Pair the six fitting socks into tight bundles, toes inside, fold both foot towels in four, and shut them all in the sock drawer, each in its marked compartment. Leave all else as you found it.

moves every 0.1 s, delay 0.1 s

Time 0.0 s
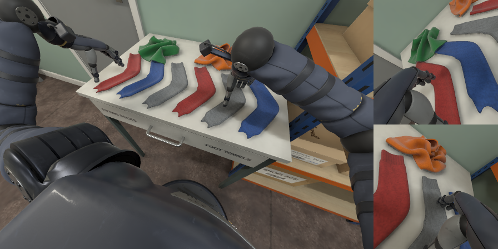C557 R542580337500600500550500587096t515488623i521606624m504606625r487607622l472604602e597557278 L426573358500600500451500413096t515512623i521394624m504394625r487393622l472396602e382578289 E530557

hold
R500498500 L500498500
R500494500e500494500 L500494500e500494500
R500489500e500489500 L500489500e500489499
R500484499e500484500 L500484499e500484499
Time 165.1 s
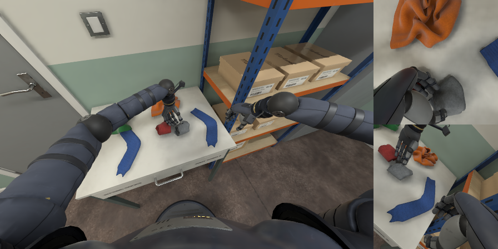C552 R555613339500600500450500587044t515517624i521576625m504576625r487577622l473579609e634557273 L489638363548578460560438450042t515482624i521425625m504425625r487426621l472424609e429580307 E495552

L497490502504500505500
L499490500506500507500
L501489499507500508500
L502489498508500509500
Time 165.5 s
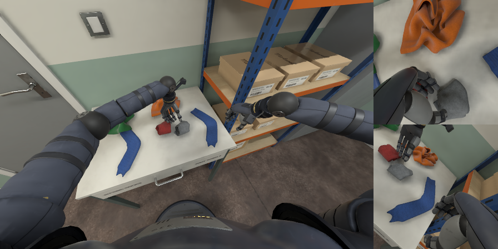C552 R555613339500600500450500587044t515517624i521576625m504576625r487577622l473579609e634557273 L488634364540585466565447446041t515481624i521425625m504425625r487425621l472423609e428577308 E495552

L504490497508500509500
L505490496507500509500
L505490496507500509500
L506491495506500508500
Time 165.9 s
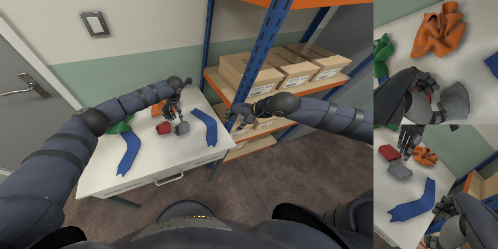C552 R555613339500600500450500587044t515517624i521576625m504576625r487577622l473579609e634557273 L489629363528593476571463440041t515481624i521425625m504425625r487425621l472423609e430574309 E495552

L507492494506500507500
L506492494506500507500
L506492494505500506500
L504495497503500503500
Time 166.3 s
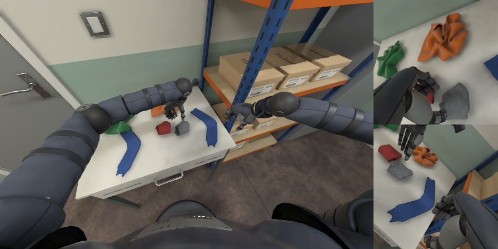C552 R555613339500600500450500587044t515517624i521576625m504576625r487577622l473579609e634557273 L491626361518597485575477438041t515481624i521425625m504425625r487425621l472423609e433572310 E495552

L501499499
hold
hold
hold
R492500505500501500500t500499501i500501501m500501500r500501500l500501500 L502500491500504501500t500505500i500495500m500495500r500495500l500495500
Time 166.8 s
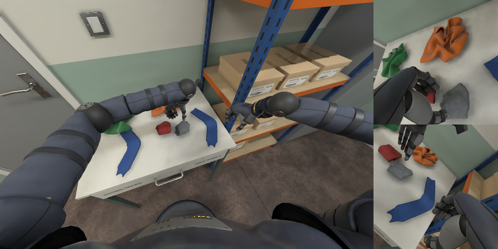C552 R555613339500600500450500587044t515517624i521576625m504576625r487577622l473579609e634557273 L492625360516598487575479437041t515481624i521425625m504425625r487425621l472423609e433572310 E495552

R483501510 L504500483501508502500i500494500r500494500
R478501513500502499500i500501500 L504500480502510502500m500496500l500496500e490498499
R477501514 L503500479502510501500t500502500l500498500e490497499
R477501516500502500500 L504500478502511501500
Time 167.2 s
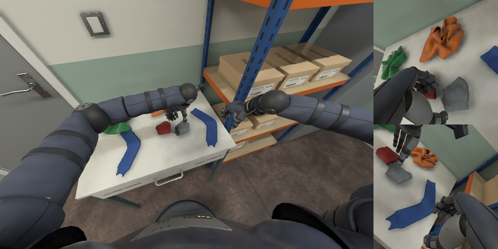C552 R548613343500600500452500588046t515516625i521577625m504577625r487578622l473579609e628559283 L493625353512598487568483428051t515486624i521420625m504420625r487420621l472418609e429571310 E495552

R477502517500502500500t500500499 L506499477502512502500
R477503518500503500500 L505500478503512502500
R478504520 L505500480503513502500
R479504522501502500500 L505500481502513502500
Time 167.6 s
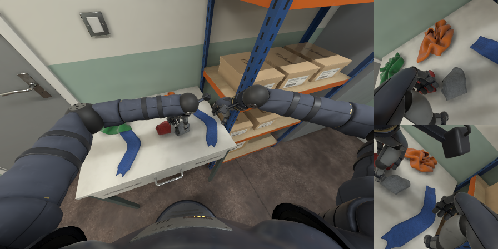C552 R536614352500600499455501589046t515516624i521577625m504577625r487578622l473579609e620561295 L495625343507599490552488415052t515486624i521420625m504420625r487419621l472418609e426571309 E495552

R480504522501503500500 L506500483502513502500
R482506522 L508501485503513502500
R484509523 L510503486503513501500
R485511523 L513505488503513501500e505497502
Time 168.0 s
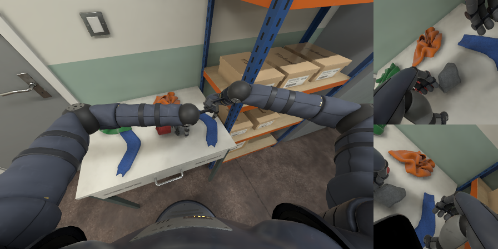C552 R529617361500600500458500591046t515516624i521577625m504577625r487578622l473579609e611564303 L498626337502600493536493407052t515486624i521420625m504420625r487419621l472418609e426571309 E495552

R486513523500501500500e481503515 L516507490503512501500
R487514523 L518508493503511500500
R489513522 L519509494502511500500
R491514520 L517508495502510501500
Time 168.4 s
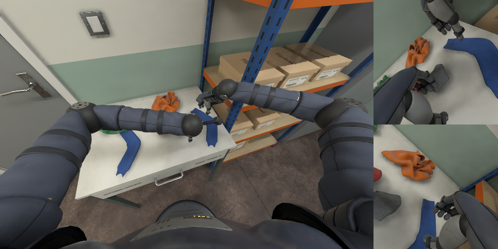C552 R523622371501600499458501591046t515516624i521577625m504577625r487578622l473579609e602566310 L505629333501600497519497402052t515486624i521420625m504420625r487419621l472418609e430571310 E495552

R493513518501501500500 L515507497502509501500
R496508510 L510505498501505500500
hold
hold
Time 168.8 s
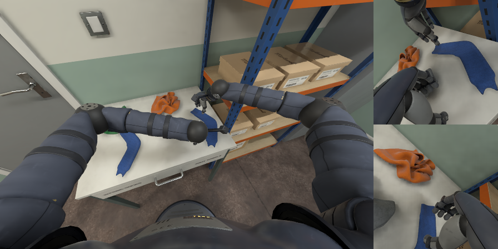C552 R520627377501600500459501591046t515516624i521577625m504577625r487578622l473579609e598568311 L510631332499600499509500400052t515486624i521420625m504420625r487419621l472418609e432572310 E495552

hold
hold
hold
R499501506 L508500501500502500500
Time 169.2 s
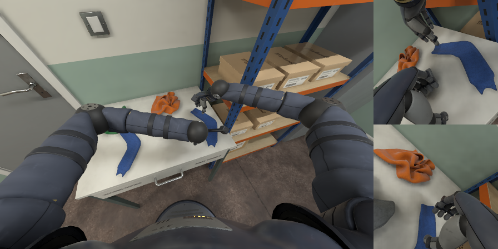C552 R520626377501600500459500591046t515516624i521577625m504577625r487578622l473579609e598568312 L510631332500600499509500400052t515486624i521420625m504420625r487419621l472418609e432572310 E495552

R498503511 L516501502501503500500
R498505513 L520502502501504500500
R498507513 L520504502501504500500
R498508513 L520505502501504499500e516500501
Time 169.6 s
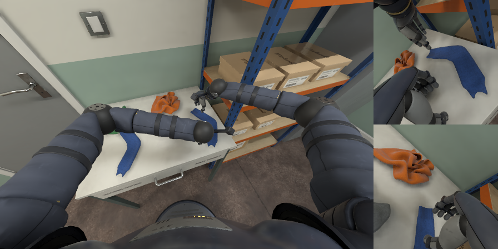C552 R519629382501600500459500591046t515516624i521577625m504577625r487578622l473579609e594569313 L518632333499600501504501400052t515486624i521420625m504420625r487419621l472418609e439573310 E495552

R498509512 L520507502501505499500
R498511511 L520508503501505500500
R498513510 L519509502501505500500e513512497
R499514508500500501500 L517510502501505499500e509519494
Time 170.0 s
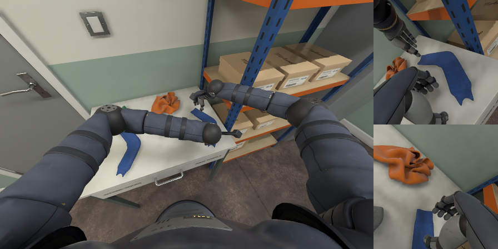C552 R519634387501600500459500591046t515516624i521577625m504577625r487578622l473579609e590571315 L527636334500600502496502400052t515486624i521420625m504420625r487419621l472418609e446576310 E495552

R499514505 L515511502502505499500e508521493
R499515503 L512511502502504500500e507522492
R500516501 L511512501501503500500e507522491
R500516500501500500500 L509514501e506523489
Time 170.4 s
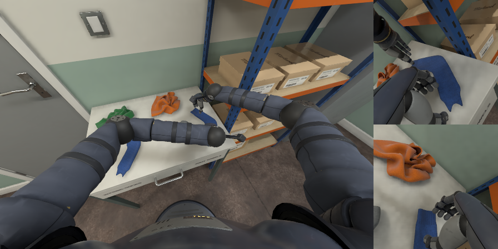C552 R519641389500600500459500591046t515516624i521577625m504577625r487578622l473579609e588574315 L534642335500600503489503401052t515486624i521420625m504420625r487419621l472418609e449585307 E495552

R500517499 L507516501e506523488
R500518499 L506516501e505522488
R500516500 L504514501e504520489
R500510500 L502508500e502512493
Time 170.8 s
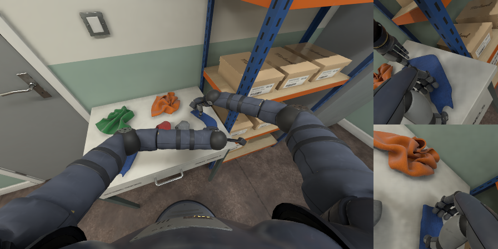C552 R518648389500600500459499591046t515516624i521577625m504577625r487578622l473579609e586578314 L536648336500600503490503401052t515486624i521420625m504420625r487419621l472418609e452595302 E495552

hold
hold
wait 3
R499499500 L500500500
hold
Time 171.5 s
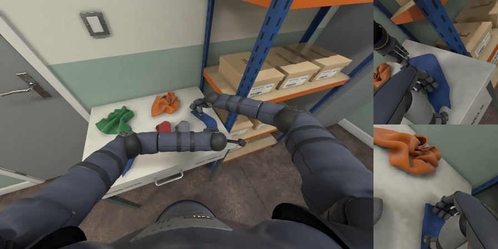C552 R518649389500600500459499591046t515516624i521577625m504577625r487578622l473579609e586578314 L536648336501600504490504401052t515486624i521420625m504420625r487419621l472418609e452595301 E495552

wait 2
L500501500
R500502500 L500502500499500500500
R500503500 L500503500
R500503499 L500503500
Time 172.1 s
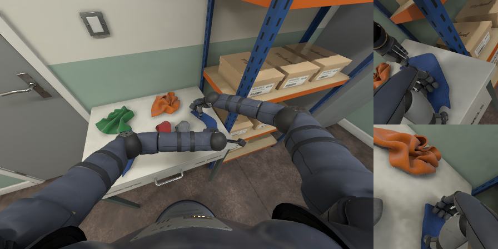C552 R518649389500600500459499591046t515516624i521577625m504577625r487578622l473579609e586578314 L536649336500600503490503401052t515486624i521420625m504420625r487419621l472418609e452596301 E495552

R500502499 L500503500
R500503500 L500503500
hold
R500503500500500500500
